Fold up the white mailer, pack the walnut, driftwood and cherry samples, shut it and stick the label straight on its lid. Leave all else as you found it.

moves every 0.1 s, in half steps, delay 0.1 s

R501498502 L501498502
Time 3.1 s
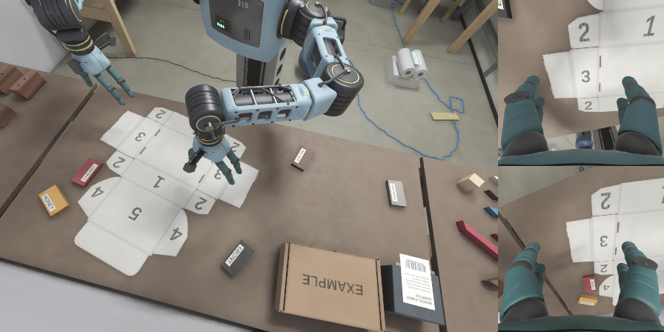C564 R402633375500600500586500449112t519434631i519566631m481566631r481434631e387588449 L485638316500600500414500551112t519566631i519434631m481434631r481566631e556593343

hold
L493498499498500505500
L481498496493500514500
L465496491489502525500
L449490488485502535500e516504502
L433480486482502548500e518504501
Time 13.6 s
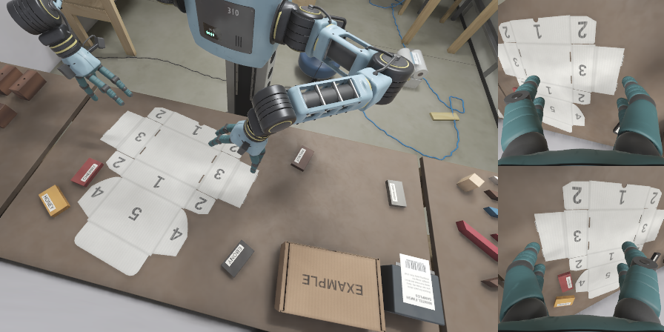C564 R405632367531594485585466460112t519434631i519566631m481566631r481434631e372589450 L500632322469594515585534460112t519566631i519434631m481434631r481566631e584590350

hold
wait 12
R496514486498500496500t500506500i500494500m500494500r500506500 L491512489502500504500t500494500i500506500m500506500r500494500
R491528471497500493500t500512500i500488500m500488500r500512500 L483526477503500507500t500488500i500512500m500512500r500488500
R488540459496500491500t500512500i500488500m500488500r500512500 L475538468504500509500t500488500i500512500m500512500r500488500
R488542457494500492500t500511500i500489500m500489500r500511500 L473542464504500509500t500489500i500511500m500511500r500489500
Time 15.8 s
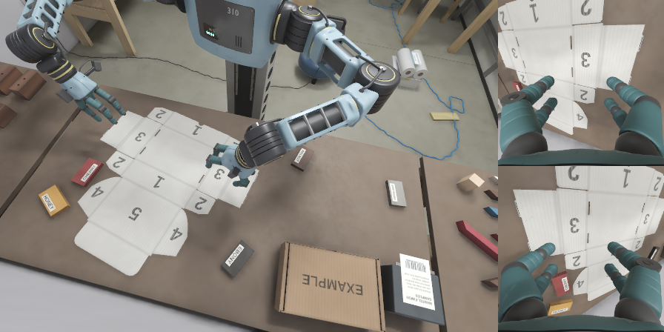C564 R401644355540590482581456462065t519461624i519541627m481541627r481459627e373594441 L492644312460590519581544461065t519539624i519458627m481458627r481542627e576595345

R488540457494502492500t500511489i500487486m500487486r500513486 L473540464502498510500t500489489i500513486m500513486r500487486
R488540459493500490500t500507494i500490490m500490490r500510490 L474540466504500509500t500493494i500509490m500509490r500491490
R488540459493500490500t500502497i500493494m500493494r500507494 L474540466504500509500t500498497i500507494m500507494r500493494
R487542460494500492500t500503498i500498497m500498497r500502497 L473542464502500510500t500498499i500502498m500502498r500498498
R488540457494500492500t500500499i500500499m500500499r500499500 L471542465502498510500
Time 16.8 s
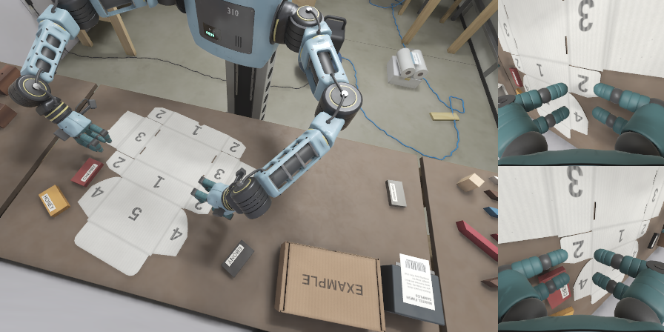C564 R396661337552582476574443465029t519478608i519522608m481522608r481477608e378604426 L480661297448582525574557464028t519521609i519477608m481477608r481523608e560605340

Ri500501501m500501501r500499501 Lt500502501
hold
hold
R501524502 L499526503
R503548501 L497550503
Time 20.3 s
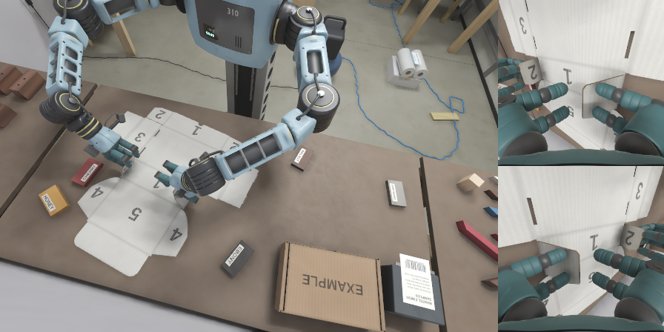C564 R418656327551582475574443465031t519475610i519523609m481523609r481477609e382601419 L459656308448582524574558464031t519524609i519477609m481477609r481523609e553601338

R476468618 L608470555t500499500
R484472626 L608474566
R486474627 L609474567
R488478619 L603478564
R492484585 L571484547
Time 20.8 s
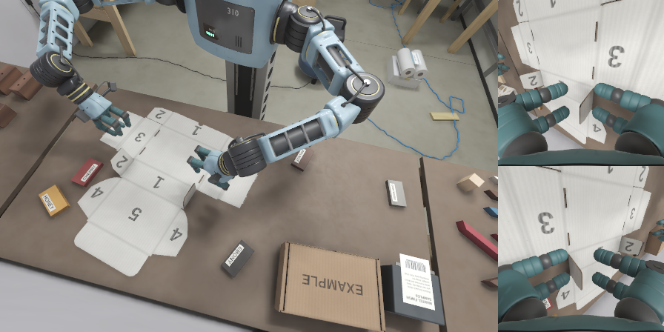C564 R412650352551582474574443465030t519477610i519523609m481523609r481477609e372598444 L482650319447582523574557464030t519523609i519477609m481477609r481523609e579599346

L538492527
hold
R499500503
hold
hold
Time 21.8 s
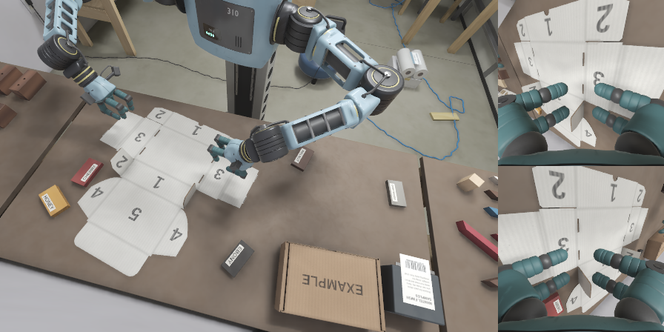C564 R413652366551582475574443465030t519477610i519523609m481523609r481477609e371599456 L492652328448582524574557465030t519523609i519477609m481477609r481523609e589600353

R532554591 L552552582
R530554587 L549554576
R525554572 L539556564
R520556555 L529556551
R514554531 L516554530
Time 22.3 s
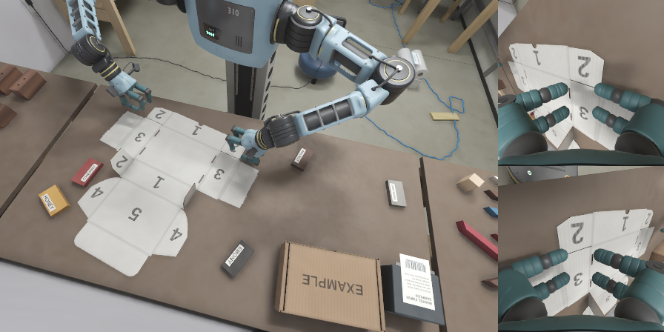C564 R419664383551582475574443465030t519477610i519523609m481523609r481477609e372602470 L502664344448582524574558464030t519523609i519477609m481477609r481523609e599602363

R510548513 L505548515
R511532500 L493532510
R515516495 L486516508
R519504494 L483504510
R519498494 L483498510
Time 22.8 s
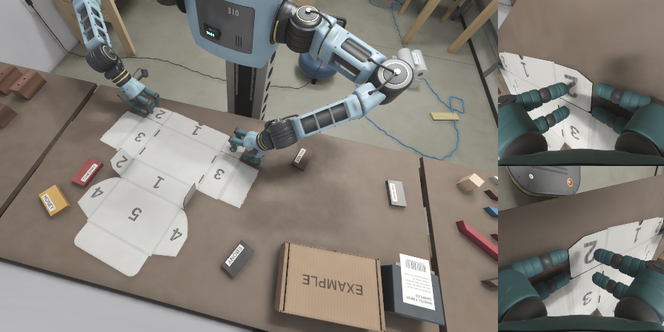C564 R422672385552582475574443465029t519477609i519523609m481523609r481477609e372604468 L502672347448582524574558465030t519523609i519477609m481477609r481523609e598604361

R514488496 L486488508
R512476497 L490476507e495490494
R512466497t500502499 L490466507r500498500
R515458495r500503499 L487460510t500497499
R524452489 L478452514r500496499
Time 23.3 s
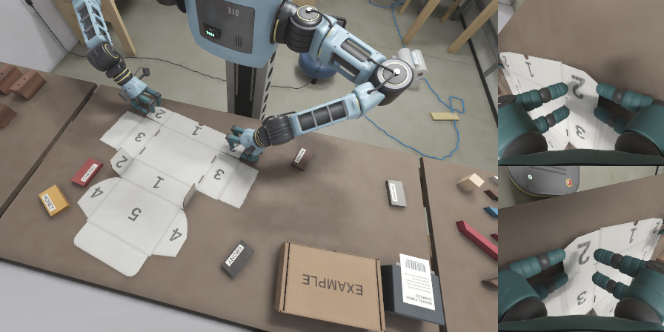C564 R423668384551582475574443464032t519474610i519523609m481523609r481474610e372603468 L500667348448582524574557464032t519525610i519477609m481477609r481525610e597602361

R533446485t500504499r500504499e495486478 L469446518t500496499
R546446480e494484468 L456446524
R555452476 L447454528t500497500r500497500
R562464472 L440464531t500498501r500498501
R565476469 L436476533
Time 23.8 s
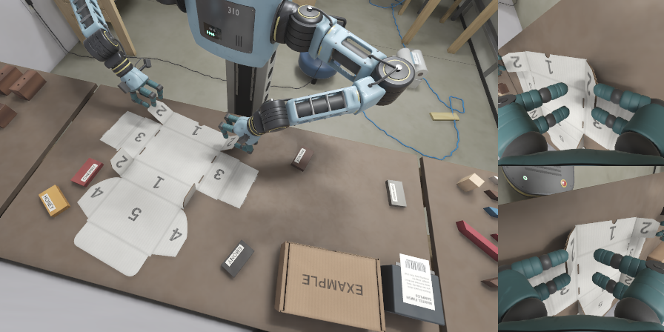C564 R431656381551583476575444464027t519479607i519523609m481523609r481479607e371600462 L493656351449582524574557464028t519521607i519477609m481477609r481521607e593600357

R569488467t500499502r500499502 L432488535t500501502r500501502
R569500467t500498502r500498502 L432500535t500503503r500503503
R566516471t500497503r500497503 L436516533t500504503r500504503
R560532473t500496503r500496503 L441532531t500505503r500505503
R549548478t500495503r500495503 L452550526t500506503r500506503e445508470
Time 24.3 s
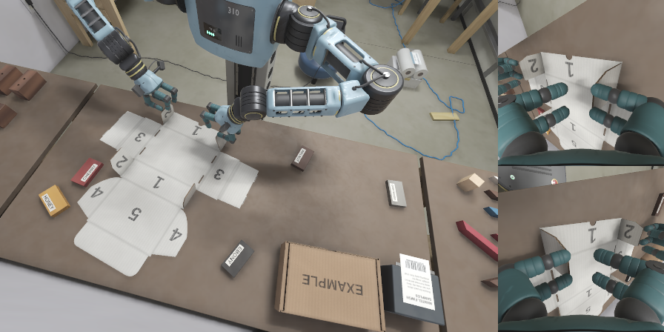C564 R445655374551583476575444465026t519480608i519523609m481523609r481480608e371600447 L479655358449582524574557464027t519520608i519477609m481477609r481520608e581600348

R540556482r500497501 L461556522t500502501e454512476
R526562490 L476562515t500500499r500503501
R513558499t500499500r500500499 L491558509
R489510509e497498512 L514510496r500501500
R467454519 L537454486
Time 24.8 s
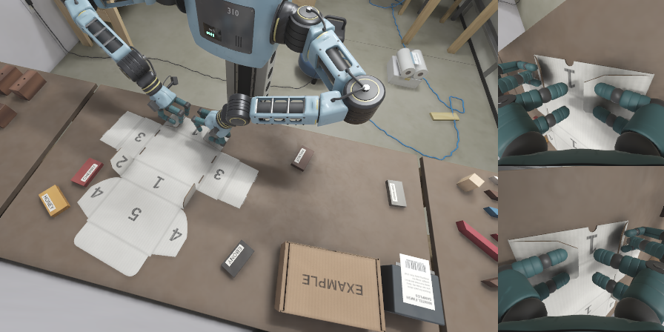C564 R451667371552582476574443465030t519476610i519523609m481523609r481477610e373603441 L472667361448582525574557464030t519523609i519477609m481477609r481524610e576603345

R441420531t500500499 L560420473
R424416541 L579416467r500500499
R418414543 L584414463r500499499
R423416539t500501500 L579416465
R447438528 L553436476
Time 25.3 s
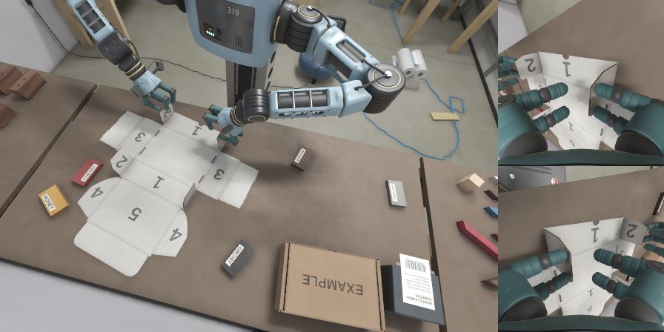C564 R437652378551582475574443465030t519476609i519523609m481523609r481477609e371598460 L486652354448582524574558465030t519523609i519477609m481477609r481524609e592598355

R473466514 L528466490r500499500
hold
R498496501
hold
L501498502
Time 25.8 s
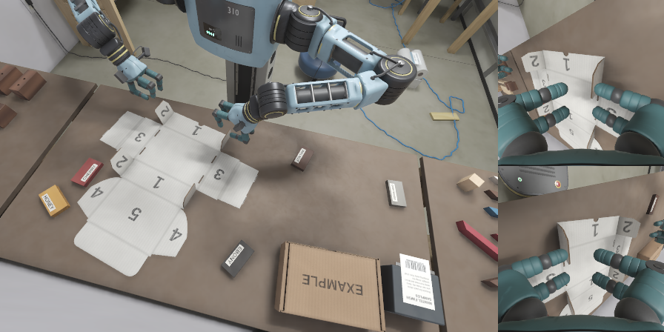C564 R432646380552582475574443465029t519477609i519523609m481523609r481477609e371598463 L491646352448582524574557465030t519523609i519477609m481477609r481523609e594598358

Lt500502502i500498502m500498502r500501502
Lt500511512i500489512m500489512r500510512
Lt500524520i500474521m500474521r500526521
Lt500536518i500466519m500466519r500535519
Lt500531510i500469511m500469511r500532511
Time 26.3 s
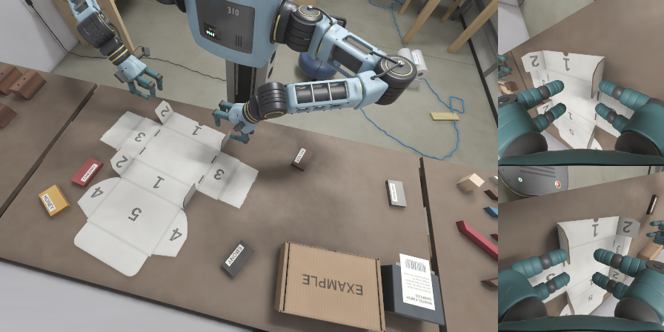C564 R432646380552582475574443465029t519477609i519523609m481523609r481477609e371598463 L491646352448582524574557464063t519541626i519461625m481461625r481539625e594598358

Li500482504m500482504r500518504
Lt500507500i500489500m500489500r500510500
hold
hold
Rt500498503i500502503m500502503r500498503
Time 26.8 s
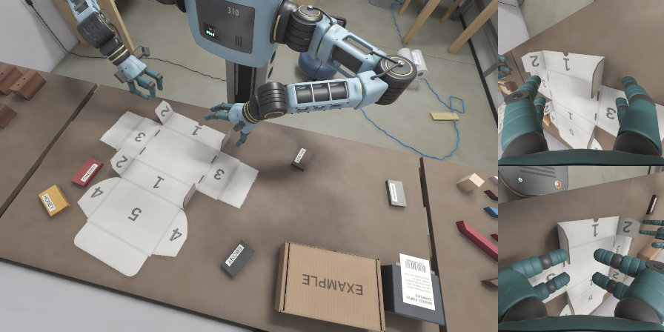C564 R432646380552582475574443465029t519477609i519523609m481523609r481477609e371598463 L491646352448582524574557464112t519566631i519434631m481434631r481565631e594598358

Rt500489513i500511513m500511513r500489513
Rt500476520i500527521m500527521r500474521
Rt500464518i500535519m500535519r500466519
Rt500469509i500532510m500532510r500469510
Ri500518503m500518503r500482503
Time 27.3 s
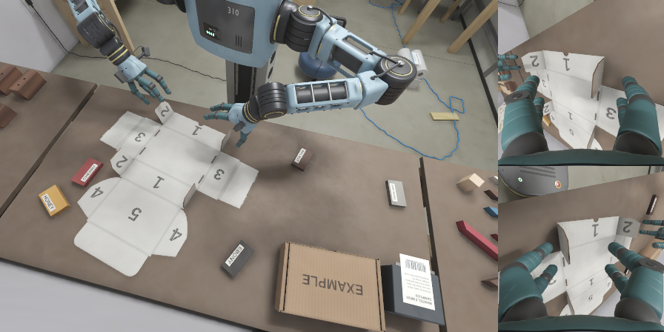C564 R432646380552582475574443465099t519441632i519556631m481556631r481445631e371598463 L491646352448582524574557464112t519566631i519433631m481433631r481566631e594598358

Ri500510500m500510500r500489500
Rt500498500
Rt500499500
R505500487503500507500 L490498483499500492500
R512502458508500518500 L473496449497502477500
R518504433514500531500 L456494417493502466500
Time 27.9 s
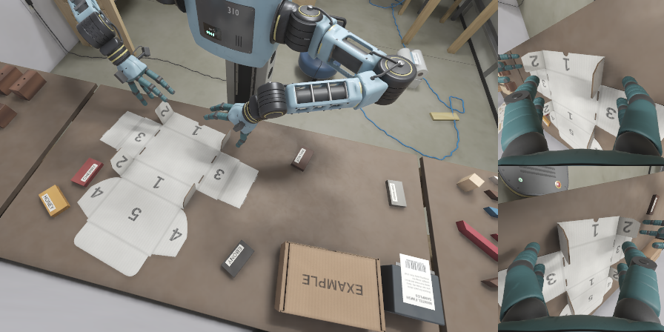C564 R432646379550583476575445464112t519434631i519566631m481566631r481434631e371597458 L491646351450583524575555464112t519566631i519433631m481433631r481566631e590597354

R520506417516500537500e518462354 L447494401493504459500e374464425
R522506416517500538500 L445494397492504458500e365466433
R522504418517500538500 L445492397489504457500e358464447
R525502419517502538500 L446490399489502457500
R524504417517502538500 L444492398489502457500
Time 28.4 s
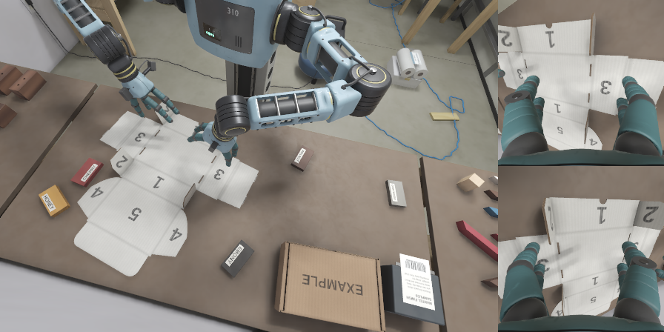C564 R436647362526596488587471459112t519434631i519566631m481566631r481434631e378589427 L480645329478595522587529459112t519566631i519433631m481433631r481566631e562590340

R523514420515500539500 L445498402490502458500
R521532425514500536500 L449506409489502461500
R517556444510500528500 L463520431491502471500
R510582469 L478536461493502484500
R504592489 L493544485
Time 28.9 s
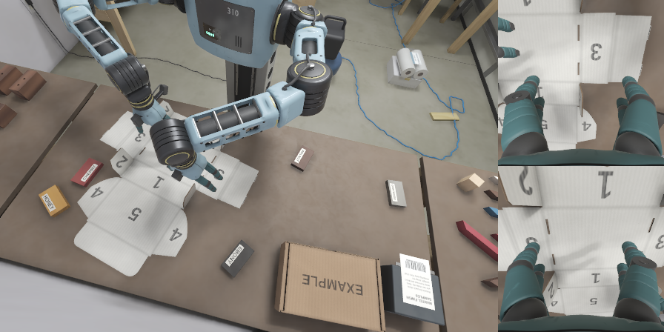C564 R440654346501600500590499457112t519434631i519566631m481566631r481434631e394588406 L470646309506598517590502457112t519566631i519433631m481433631r481566631e532590340

R500586500 L499542498
R501568502 L501532502
R499552503 L501524502
R499536503 L501516502
hold
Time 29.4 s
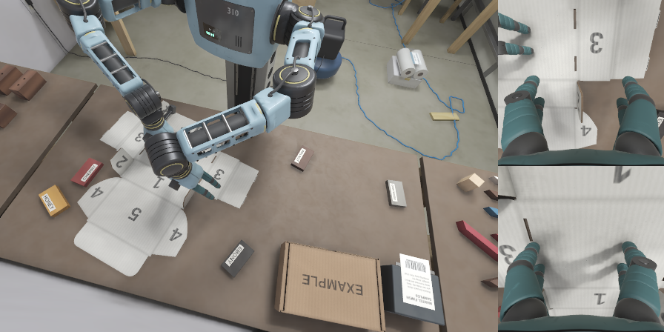C564 R440670345500600500590500457112t519433631i519566631m481566631r481433631e395594404 L470654308507599516590500457112t519566631i519433631m481433631r481566631e531593340

Rr500501500
Rt500501500 L500502500
Rr500502500
hold
Rt500502501i500499500r500502501
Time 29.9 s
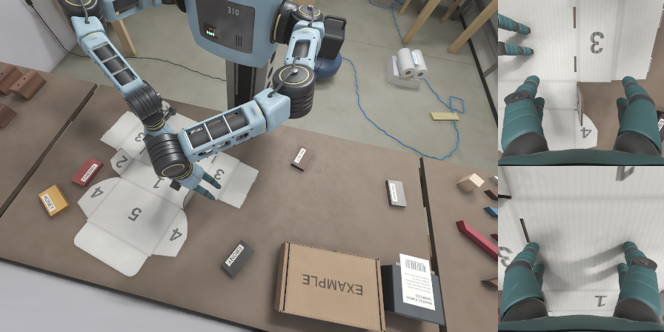C564 R440670345500600499590500457112t519433631i519567631m481566631r481433630e395595404 L470655309507599515590500457112t519566631i519433631m481433631r481566631e531593340

Rm500499500
hold
Rr500503501 L501500497
hold
Rt500503501
hold
Ri500498501r500503502
hold
Lm500501499r500500499
Rm500498501 Lm500505501r500494501
Lm500518505r500482505
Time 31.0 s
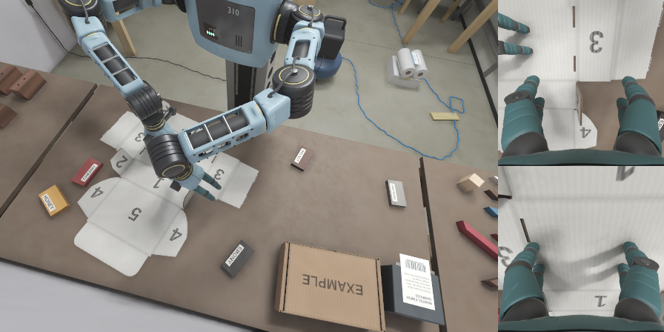C564 R440670345500600499590500457112t519434631i519567631m481567631r481433631e395595404 L470655308507599515590500457112t519566631i519433631m481434631r481565631e531593340

Rr500504502 Lm500518505r500482505
Rt500503502r500504501 Lm500518504r500482504
Ri500497501 Lm500519502r500481502
Lm500519501r500481501
Rm500498501 Lm500519500r500481500
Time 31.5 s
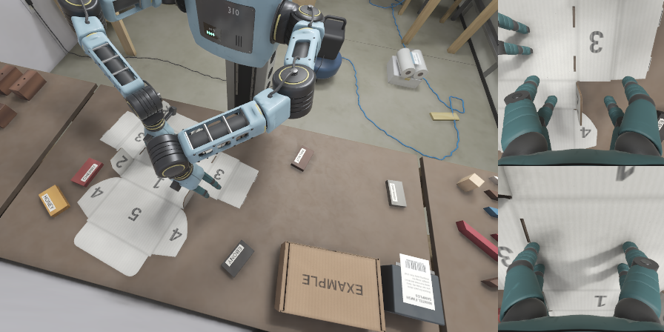C564 R440670345500600499590500457112t519433631i519566631m481566631r481434631e395594404 L470655308507599515590500457112t519566631i519433631m481459636r481540637e531593340

Lm500518499r500482499
Rr500504502 Lm500518497r500482497
Rt500504501i500497502 Lm500518496r500482496
Lm500516496r500486496
Rm500497501 Lm500512495r500490496
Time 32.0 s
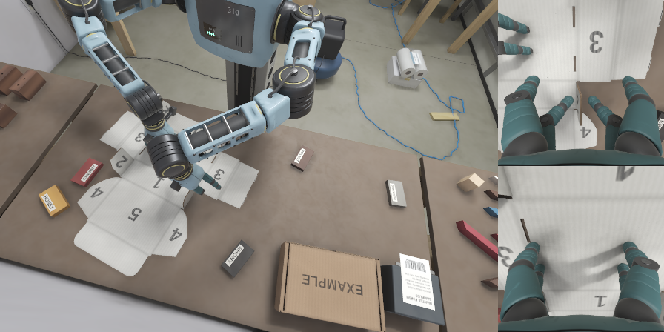C564 R440670345500600500590500457112t519434631i519567631m481567631r481434631e395594404 L470655308507599515590500457112t519566631i519433631m481485634r481514634e531593340

Lm500509496r500493496
Lm500506496r500494496
Rr500505501 Lm500508495r500493496
Ri500496501 Lm500510495r500490495
Lm500512493r500488494
Lm500515492r500486493
Lr500484492
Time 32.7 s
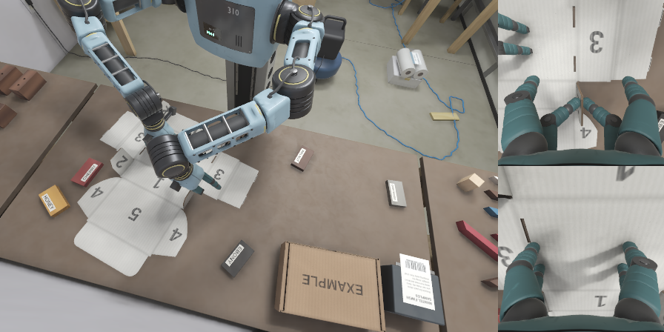C564 R440670345500600500590500457112t519434631i519567631m481566631r481434631e395595404 L470655308507599516590500457112t519566631i519433631m481493630r481508631e531593340

L502498505m500515492
L507494515
Rr500505502 L510494522
L511494526
Rt500504501i500495502m500496502 L511496526
L512496523
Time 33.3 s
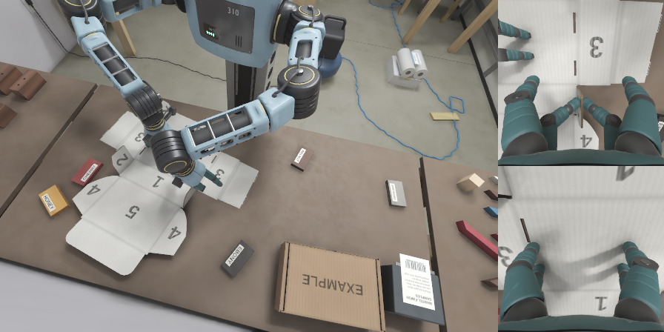C564 R440670345500600500590500457112t519434631i519567631m481567631r481434631e395594404 L471655311507599515590500457112t519566631i519433631m481493630r481507631e535592339

R499514503r500504503 L510498522
L510500522
L509500520
Rm500495502 L509502520
Rr500505501 L509502520
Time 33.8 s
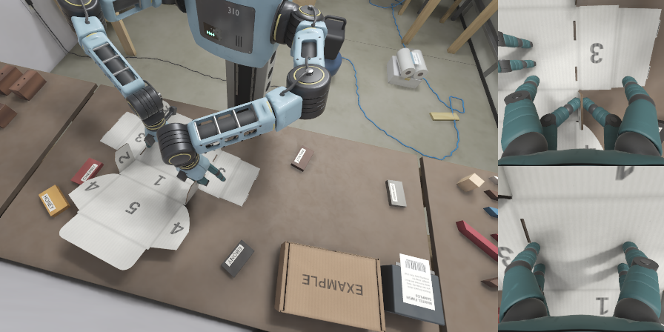C564 R441670346500600500591500459112t518434631i519567631m481567631r481434632e395594404 L473655315507599515590500457112t519566631i519433631m481493630r481507630e539592339

L508504523
Rt500503502 L510506522500500500500
Ri500494502 L509508520496500502500
L509508520493500503500
L509510520491500504500
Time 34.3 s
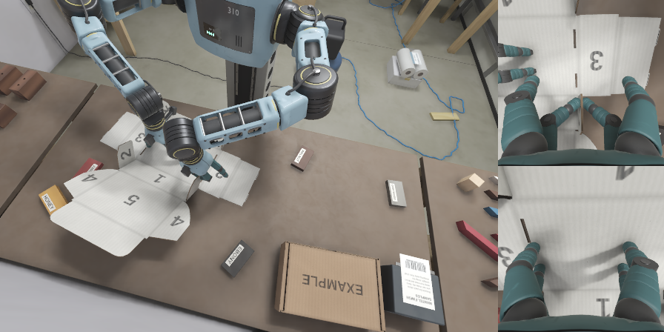C564 R441670346500600500591500458112t518434631i519566631m481567631r481434631e395594404 L475656319506599513590500457112t519566631i519433631m481493630r481507630e544591338

L509512520487500506500
Rm500494502 L510516522485500507500
Ri500494503 L511520524482500508500
Rt501503501 L511524526480500509500
L511530526478500510500m500510494r500492495
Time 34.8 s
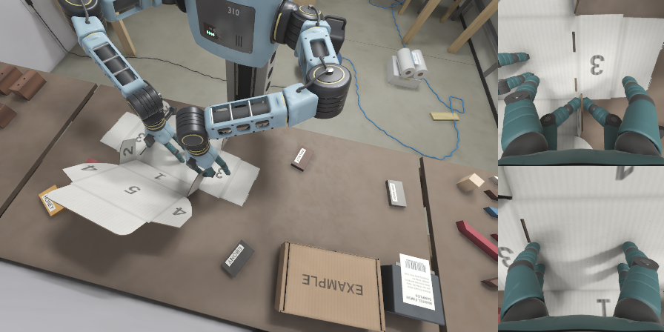C564 R441670346500600500591500458112t518434631i519566631m481566631r481434631e395594404 L477658322500600501590500457112t519566631i519433631m481494630r481507630e551590339

L511536524476500511500m500512493r500490494
Ri500494502r500504501 L508540523478500510500m500515492r500487493e523500503
L503542521486500508500m500515492r500485492
L497546519494500505500m500515491
Ri500494502 L495550513498500501500
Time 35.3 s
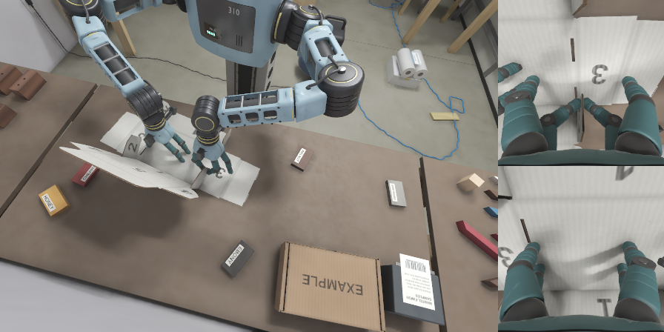C564 R441670346500600499591500459112t519434631i519566631m481566631r481434631e395595404 L478664327492598484590500457112t519566631i519433631m481495628r481508629e556591339

R496498502t500503501r500504502 L493544510
R496460502 L495532502
R495420502
R495388504t500500499i500499500m500500499r500499500 Lm500507498r500487495
R491392519498502501500t500498499i500503499m500503499r500497499 Lm500509498r500486494
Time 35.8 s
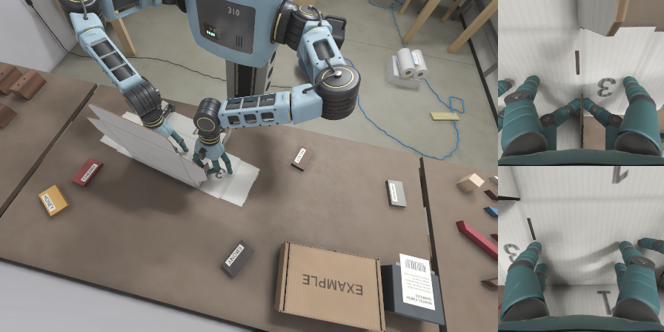C564 R440662346500600499590500457109t519437632i519561633m481562633r481438633e394590406 L478669329492598483590500457112t518567631i519434631m481495627r481508629e555592339

R483412545493500503500i500505498m500504498 Lm500509498r500486493
R472440574490500507500t500498500m500503499 Lr500485492
R465466599486500508500t500499500e440464586 Lm500512496
R461488609484500509500m500501500 Lm500513494
R461504609484500507500
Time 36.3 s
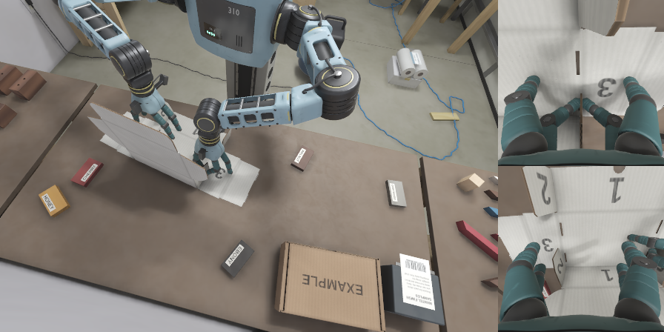C564 R435646359496600492590500457112t519434631i519566631m481565631r481435632e384582420 L477669329492598484590501457112t518568631i519434631m481494629r481508629e555592339

R469524593487500506500
R479548562e469530549
R490556531499500503500e480558518
R496542511e486552504
Re495534498
